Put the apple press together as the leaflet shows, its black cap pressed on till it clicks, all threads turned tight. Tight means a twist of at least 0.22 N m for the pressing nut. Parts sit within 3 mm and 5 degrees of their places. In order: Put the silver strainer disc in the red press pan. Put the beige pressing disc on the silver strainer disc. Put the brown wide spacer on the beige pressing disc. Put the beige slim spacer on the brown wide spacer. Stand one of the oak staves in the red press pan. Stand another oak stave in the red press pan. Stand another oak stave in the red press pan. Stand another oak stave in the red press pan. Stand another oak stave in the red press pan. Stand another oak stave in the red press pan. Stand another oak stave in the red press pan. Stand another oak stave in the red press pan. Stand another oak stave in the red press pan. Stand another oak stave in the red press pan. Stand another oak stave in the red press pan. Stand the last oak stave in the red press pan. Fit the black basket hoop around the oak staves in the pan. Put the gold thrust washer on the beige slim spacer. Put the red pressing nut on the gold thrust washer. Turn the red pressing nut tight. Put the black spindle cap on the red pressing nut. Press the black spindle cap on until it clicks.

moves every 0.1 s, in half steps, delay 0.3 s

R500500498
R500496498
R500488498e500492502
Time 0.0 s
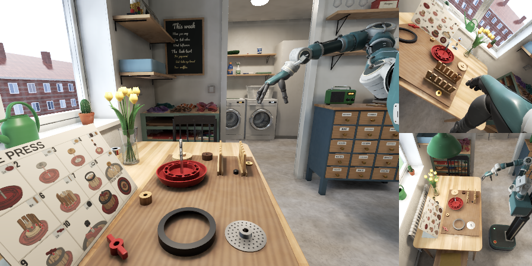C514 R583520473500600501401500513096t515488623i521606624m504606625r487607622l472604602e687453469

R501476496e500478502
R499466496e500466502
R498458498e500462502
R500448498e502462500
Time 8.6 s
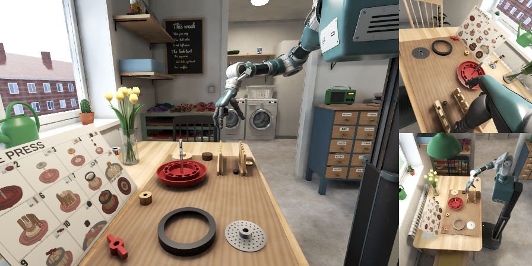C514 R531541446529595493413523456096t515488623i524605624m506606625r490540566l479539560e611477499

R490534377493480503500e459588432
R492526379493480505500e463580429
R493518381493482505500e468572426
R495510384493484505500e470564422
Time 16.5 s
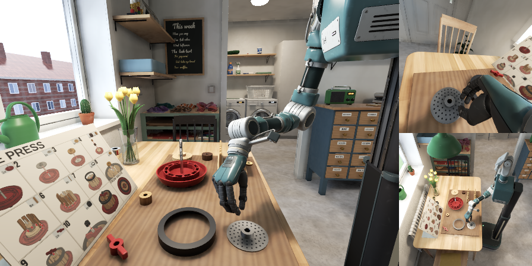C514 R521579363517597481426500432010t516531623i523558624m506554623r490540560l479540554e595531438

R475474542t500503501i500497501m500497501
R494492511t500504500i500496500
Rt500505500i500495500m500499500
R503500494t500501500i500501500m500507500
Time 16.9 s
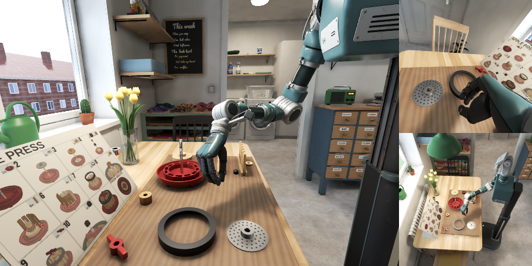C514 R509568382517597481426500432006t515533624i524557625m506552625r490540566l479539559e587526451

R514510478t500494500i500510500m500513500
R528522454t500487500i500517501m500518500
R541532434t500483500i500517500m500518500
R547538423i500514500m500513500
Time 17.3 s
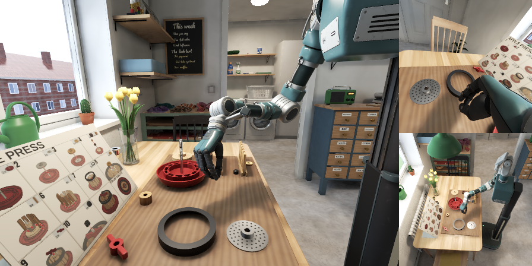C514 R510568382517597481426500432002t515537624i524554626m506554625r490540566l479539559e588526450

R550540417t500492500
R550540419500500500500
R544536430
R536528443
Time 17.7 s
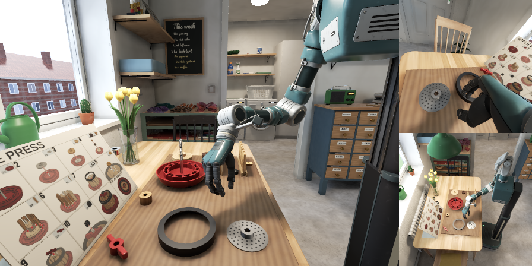C514 R519575368517597481427500432038t515520624i524573626m506574625r490540566l479539559e593530441

R522516465
R509506485
hold
R502500498
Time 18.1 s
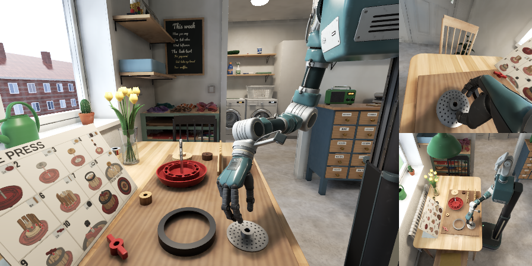C514 R527582354518597481427500432042t515518624i524576626m506575626r490540566l479539559e598533433

hold
hold
hold
R500520498
R501538496
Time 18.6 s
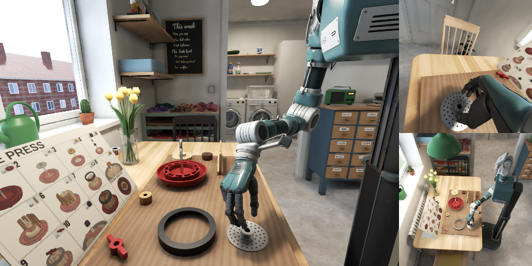C514 R528582354518597481427500432042t515518624i524576626m506575626r490540566l479539559e598533433

R501542496
R500536498
R502522498
R502508498
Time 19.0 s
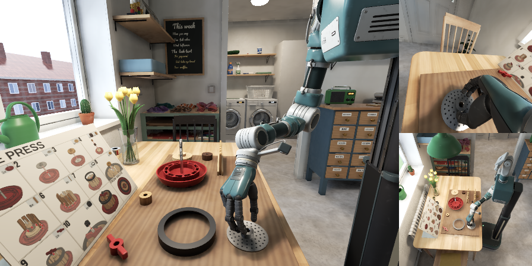C514 R528588353518597481427500432042t515518624i524576626m506575626r490540566l479539559e598533432

hold
Rt500504500i500496499m500498500
Rt500506500i500494499m500495500
Ri500494500
Rt500505500i500496500
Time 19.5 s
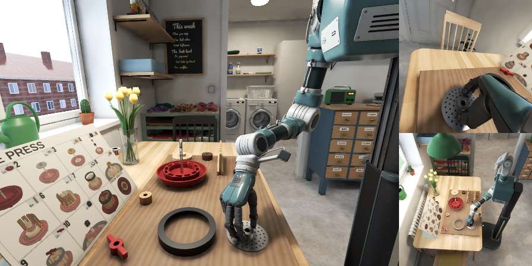C514 R528591353517597481427500432042t515518624i524575626m506575625r490540566l479539559e598533432

Rt500504500i500496500m500496500
Rt500499500i500495500m500496500
Rm500496500
Ri500496500m500496500
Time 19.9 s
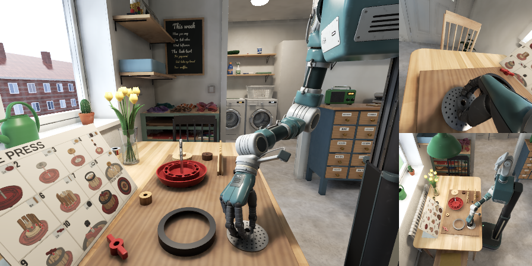C514 R528591353517597481427500432031t515524624i524569625m506571625r490540566l479539559e598533432

Ri500501500m500496501
Rm500496501
Rm500496501
Rm500495500
Rm500494500
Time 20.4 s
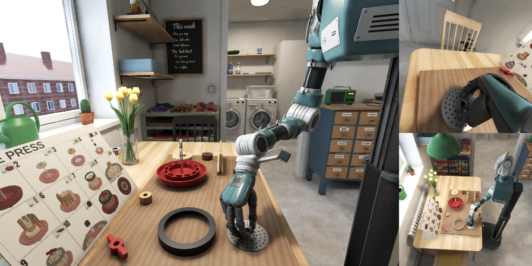C514 R528591353517597481427500432028t515522624i524565625m506566625r490540566l479539559e598533432

Rm500494500
Rm500494500
Ri500499500m500499500
Rt500510498i499496499m499497498
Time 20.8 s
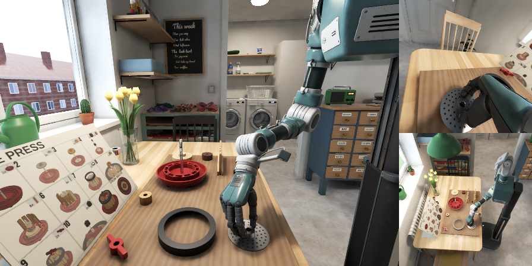C514 R528591353517597481427499432029t515520625i524567625m507562626r490540566l479539559e598533432

Rt501517497i499494498m499495497r500500497l501501498
Rt501520496i499493498m499492497
Rm499491497r500500497l501501497
Rr500500497l501500497
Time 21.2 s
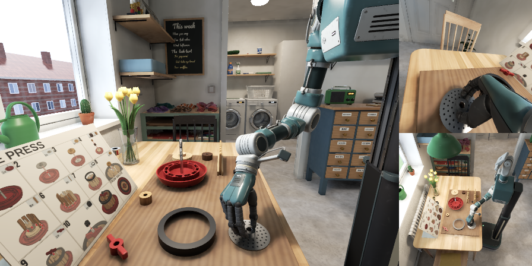C514 R528591353517597481427499432029t515520625i524566625m507561626r490540566l479539559e598533432

Ri499496499r500500497
Rr500500497l500500498
Rr500500497l500500498
R502496500
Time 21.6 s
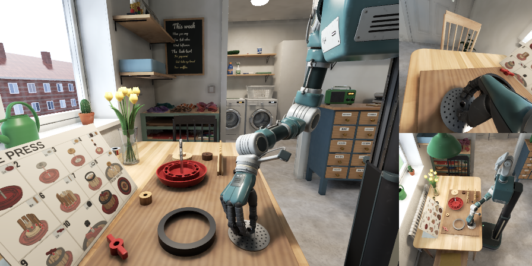C514 R528591353517597481427499432024t515523625i523562624m506561625r490540562l479540556e598533432

R502486500r500501498l500501498
R500480498t500513497i500497499m500492497l500501498
R501480496t499510498m500493497r499501498
R500486498i500498500m500492496r499501499l500501499
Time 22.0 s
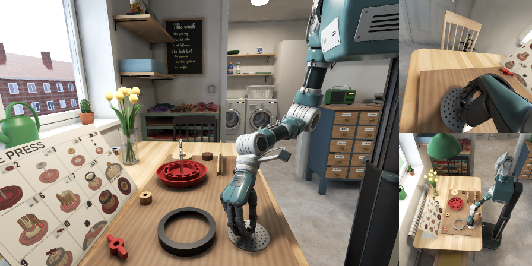C514 R528590354517597481427500432024t515523625i523562624m506561626r491540559l479540554e598533432

R500492498t499509498m500491496l500501499
Rt501508498i500497500m500495499r500502499
Rt501508498i500496499m500496500
Rt500498502i501500501m501501503r500499509l501498508
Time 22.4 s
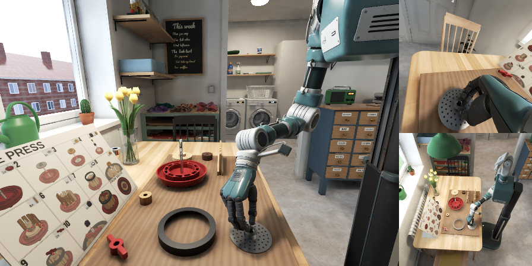C514 R528587354517597481427500432010t515532623i523560624m506555623r490541557l478541552e598533433

Rt500497503i501500502m501500503r500498510
Rt500497503m500499502
Rt500502501i500496500m500498500
Rt500505500i500494500
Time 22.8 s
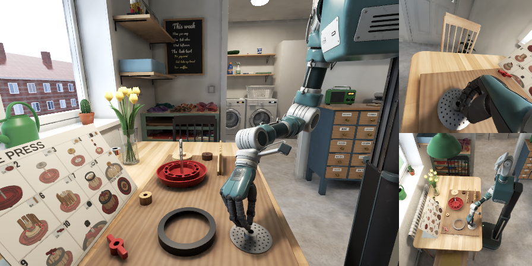C514 R528587354518597481427500432001t515538622i523557624m506551623r490542558l479541552e598533433

Rt500505500
Rt499498501i500505502m500497498
Rt499481503i500523503m498490485
Rt500466502i496540501m498488466
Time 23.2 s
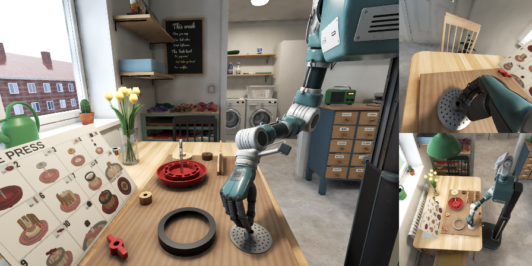C514 R528587354518597481427500432002t515536624i524555625m506550625r490540566l479539559e598533432

Rt501461500i493541498m500495457
Rt501469497i494527497m501502467
Rt500479496i494516496m501504485
Rt500489497m501501496
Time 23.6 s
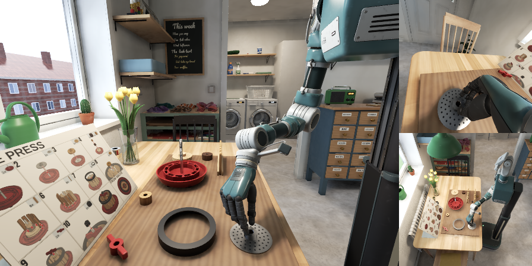C514 R528587353518597481427500432030t515516627i523583629m504538600r490540566l479540559e598533432

Rm501502497
hold
R502498498t500502501i500497501
R507486495497500495500t500508501i500492501
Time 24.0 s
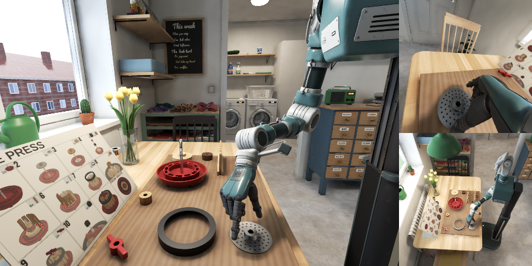C514 R528587353518597481427500432069t515489623i516604624m506542577r490540566l479540559e598533432

R512474492493500493500t500511501i500488501
R507478493493500495500t500513501i500490500
hold
R501498496i500494499
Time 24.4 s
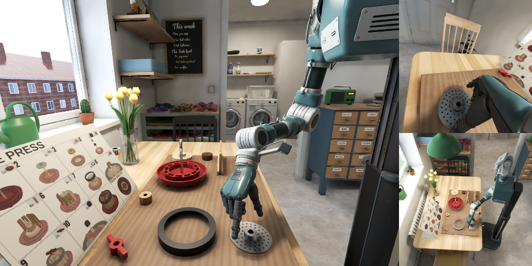C514 R529584353519596479427500432064t515492624i515597626m506544574r490540566l479540559e598533433

Rt500503498i500490500
Rt500507499i500489500
R502500498t500510500i500490500
Rt500511500i500496500
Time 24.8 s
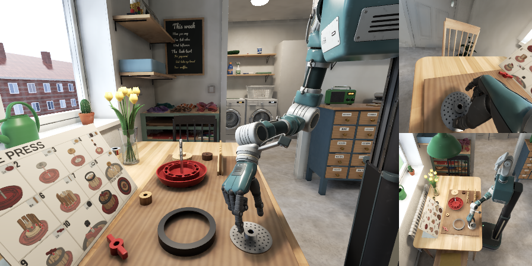C514 R529582352521595477427500432047t515504625i515588626m506544574r490540566l479540559e598533433

Rt500501500i500498500
Rt500504500i500493499m500500499r500500499l500500499
Rt500501500i500498500m499500500r500500499l500499500
Rt500504500r500501500
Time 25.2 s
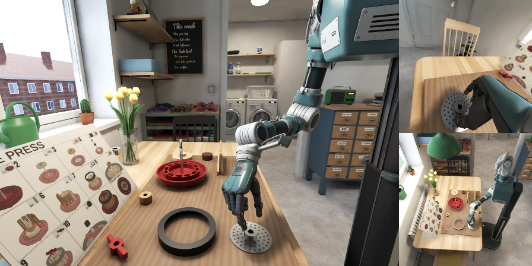C514 R529582352521595477427500432033t515513625i515577626m506544574r490540566l479540559e598533433

R500504498i499500500r500500501l500500501
R501520496t500503500i500501500
R503536496m501500500
R503542496i500501500
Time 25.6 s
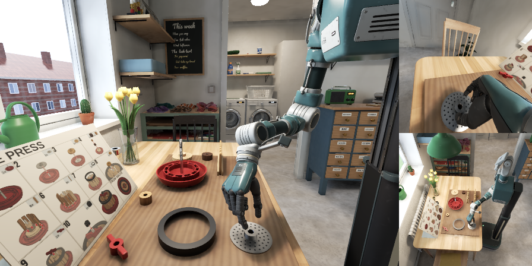C514 R529582352521595477427500432028t515515625i516574626m506544574r490540565l479539559e598533433

R500538498
R500522498
hold
hold
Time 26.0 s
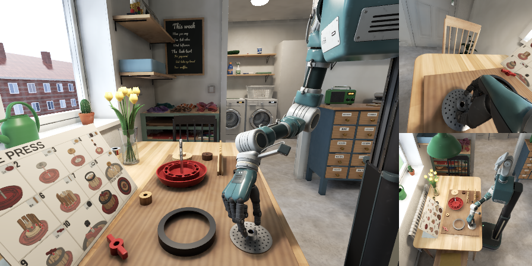C514 R530590352521595477427500432026t515518625i515575625m506544574r490540566l479539560e598533432

Rt499506500i500495500
hold
Ri500495500
Rt499506500i500495500
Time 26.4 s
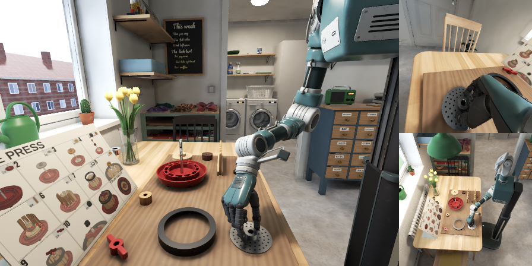C514 R529591352521595477427500432026t516518625i515575625m507544574r490540566l479539560e598533432

Rt499507500i500495500
Rt499507499i500495500
Rt499508499i500499500
Rt499508499
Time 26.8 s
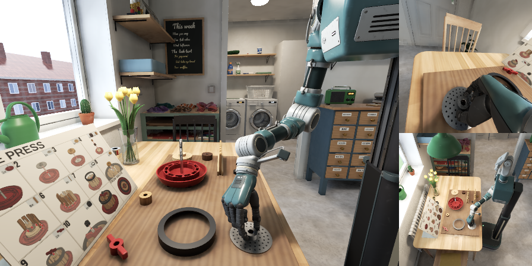C514 R529591352521595477427500432021t516521625i515569626m507544574r490540566l479539560e597533432

Rt499504499i500495499
Rt500510497i501488497m500500498r500500498l500500498
Rt500516496i502482495m500500497r500500497
Rt501518495i503482494m500500497l501500497
R502498498t501518495m500500497r500500497
R502488500m500500497r500500497l501501497
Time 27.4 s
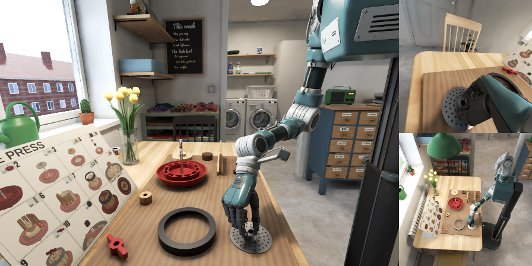C514 R529591352521595477427500432014t516525624i515565625m507544572r490540565l478539558e598533432

R502480498t501516496i502486496m500500497
R500476498t501517495i502484495m500500497r500500497l500500498
R500480498t500512497i501489497m500500497r500500497l500500498
R500488498t501514497i502487497m500500497l500500498
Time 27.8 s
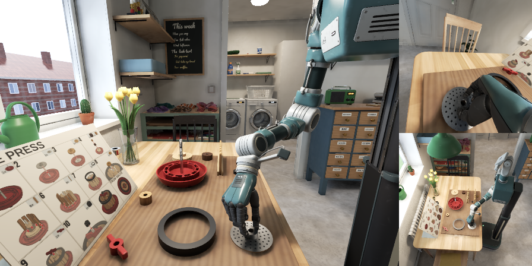C514 R529589352521595477427500432014t516525624i516565625m507544569r490540561l479540555e598533432

R500494498t501515496i502486496m500500497r500501497l500501498
Rt501517496i503483495m500500497l500501498
Rt501518495i502482494m500501498
Rr500501499l500501499
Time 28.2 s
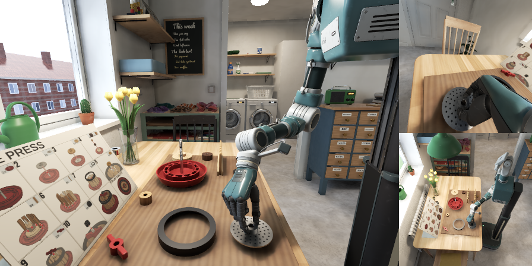C514 R529587352521595477427500432014t516526624i515566626m507544565r490540558l479540553e598533433

Rl500501499
hold
Rr499501499
hold
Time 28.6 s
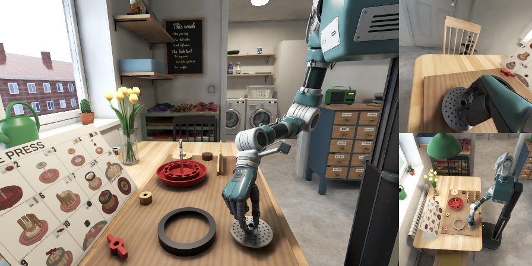C514 R529587352521595477427500432014t516526624i515565625m507545563r490541557l478541551e598533433

hold
R492476513
R481454531500502500500
R466448557500504500500
R455452576500504500500
R447450584500504500500
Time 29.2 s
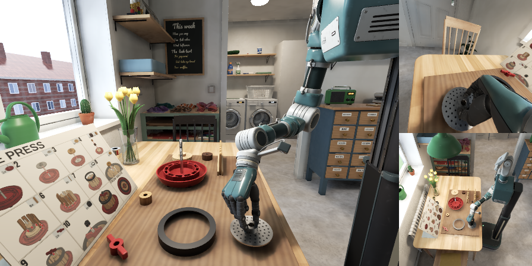C514 R528583354521595477426500432014t516526624i515565625m507545563r490542556l478542551e597532435

R447450584500506500500
R450452583
R450452583502504500500
R448452583502506500500
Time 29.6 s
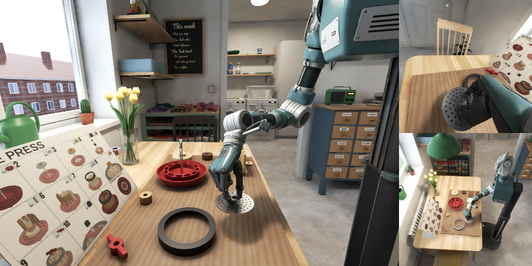C514 R520574368520595476425500434014t516526624i515565625m507545563r490542556l478542551e593530444

R448452583500506500500
R450452583500506500500
R449450585
R450450583500504500500
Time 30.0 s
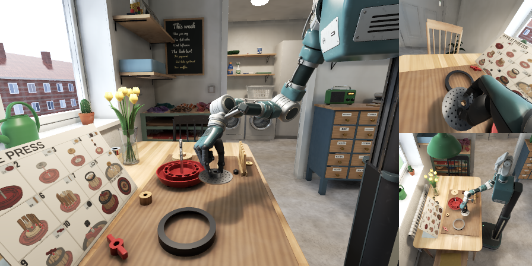C514 R508564387519595476422500438014t516526624i515565625m507545563r490542556l478542551e588525454

R448452583500506500500
R448452583500506500500
R449450585502506500500
R450450583502506500500
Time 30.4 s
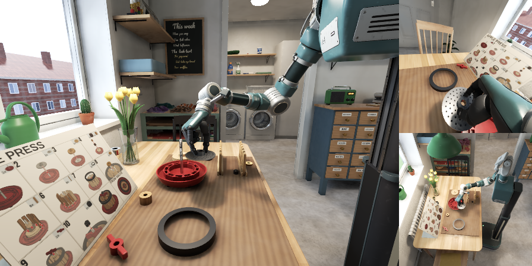C514 R497554405518595475420500440014t516526624i515565625m507545563r490542556l478542551e581518463

R450458579
R464490557500504500500
R478522533
R492526511
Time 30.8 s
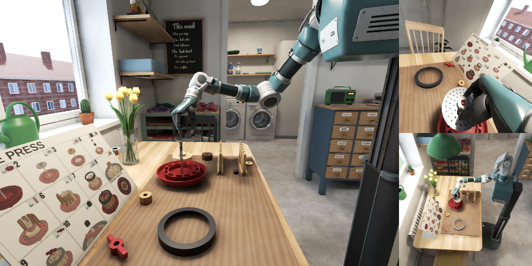C514 R484542426517595474417500444014t516526624i515565625m507545563r490542556l478542551e572509470

hold
R502500498
hold
hold
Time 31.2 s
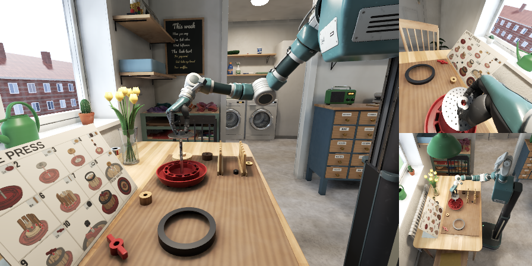C514 R479545433517595474416500446014t516526624i515565625m507545563r490542556l478542551e571509469

hold
hold
R499512496
R497524495
R497532495
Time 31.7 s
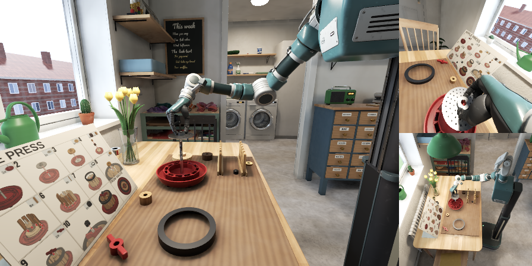C514 R479545433517595474416500446014t516526624i515565625m507545563r490542556l478542551e571509469

R498536498
R502552498
R502570498
R500584498
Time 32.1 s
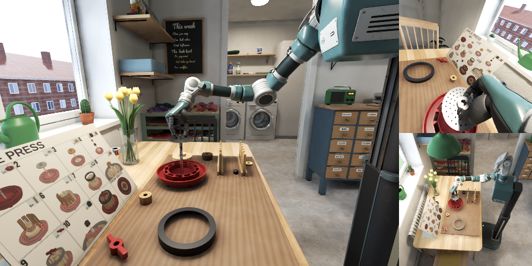C514 R479551433517595474416500446014t516526624i515565625m507545563r490542556l478542551e570510467

R498588498
R500588498
R500584498
R500568498
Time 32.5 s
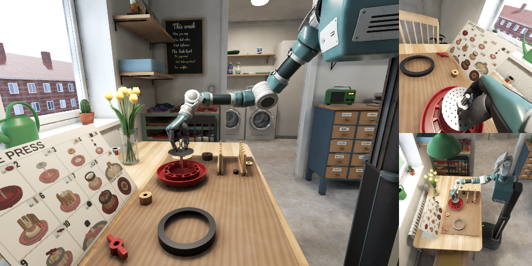C514 R479567433517595474416500445014t516526624i515565625m507545563r490542556l478542551e570514462

R500548498
R500524498
hold
hold
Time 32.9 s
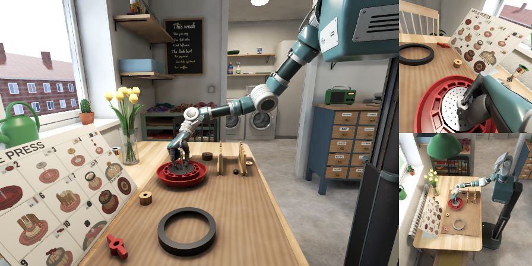C514 R479583433517595474416500445014t516526624i515565625m507545563r490542556l478542551e567516457

R502504498t499513497i502487496r500501500
Rt500505499i501496499
Rt500499500i500501500r500499500
Rt500499500i500501500r500499500
Rt500498500i500502500
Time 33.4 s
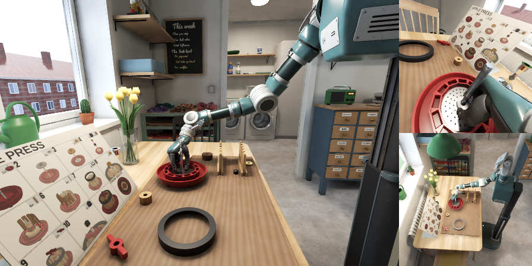C514 R479586433517595474416500445016t517524624i515566625m507545563r490542556l478542551e566516455

Rt499498500i500502500
Rt499495500i500507500m500500502r500500501l500499501
Rt498495500i500508500m500499505r500498503
Rt497495500i500507500m500498507r500499506l501498505
Rt496495500i500504500m499499507l501499503
R504498499t496492500i500503500m499500506r500500503l501499506
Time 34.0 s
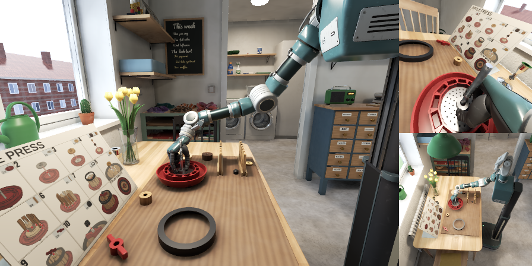C514 R478586433517595474416500445021t518522624i515571625m507544565r490541557l478541551e566516455

R506474501t496487500i500505500r500500502
R506448503500502500500t497488500i500504500r500500502l500499504
R504444515500508500500t500498500m500500501r500500502l500500502
R501456531500518500500t501503500r500500502
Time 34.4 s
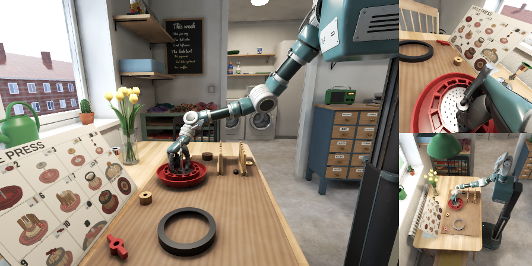C514 R479584433517595474416500446031t514515624i515577625m506543573r490540562l479540557e567516456

R498478546500528500500t502505500r500500502
R499494557500534500500
R500502563500536498500
R499502565500538500500
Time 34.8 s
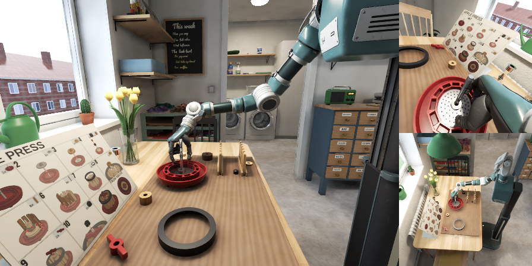C514 R478575438514595473411500454035t514512624i515579625m506543574r490540565l478539559e571515461

R499506567500538500500
R499506565500536500500
R499504565500536500500
R499504565500538500500
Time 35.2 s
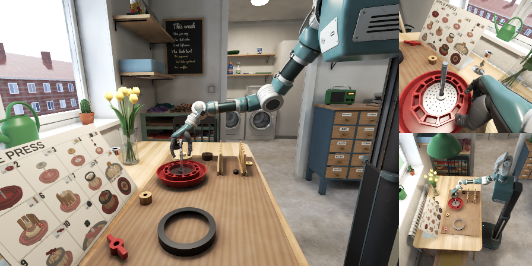C514 R478576454505595469401500483033t515514624i515579625m506543574r490540566l478539559e578516465

R500504563500538500500
R500504563502538500500
R499504565502538500500
R499504565500536500500
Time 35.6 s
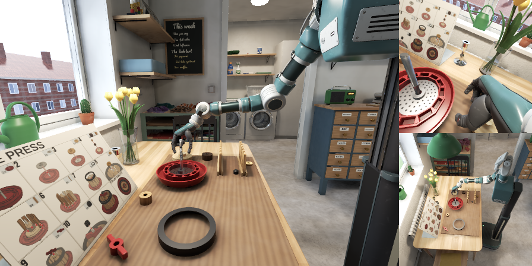C514 R477577468497595469401500511033t515514624i515579625m506543574r490540566l478539559e581516467

R500504561500536500500
R499502553502532500500
R499502530502520500500
R500500510
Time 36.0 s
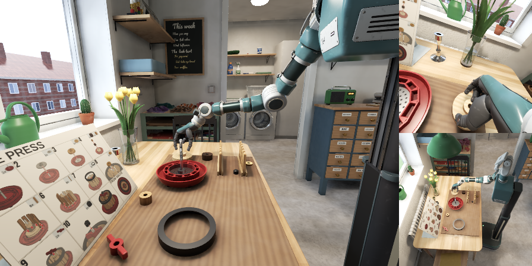C514 R476578481490595470406500534033t515514624i515579625m506543574r490540566l478539559e582516467

hold
hold
R500498498
hold
hold
